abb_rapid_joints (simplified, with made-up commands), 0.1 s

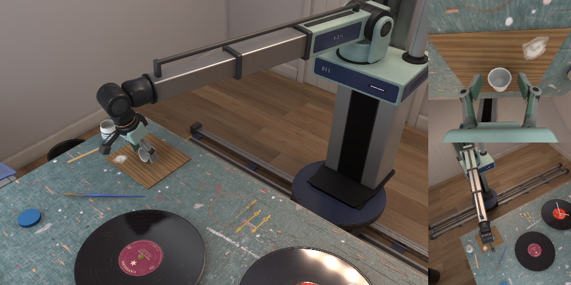R joints 13 93 244 244 -4 -109 166, 908 -206 30, -29 0 -96, 0 -100 0, 70. Torso joints 613. Camera 1501 663 879, -56 -55 -62, -68 73 -3
MoveAbsJ [12.5,92.7,244.5,244.5,-3.9,-109.3,166.5], v10, fine, tool0;
g_MoveTo 70.1;
Set_torso [612.8];

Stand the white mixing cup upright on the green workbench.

MoveAbsJ [12.6,92.4,243.3,243.3,-3.9,-108.9,166.5], v50, fine, tool0;
g_MoveTo 37.0;
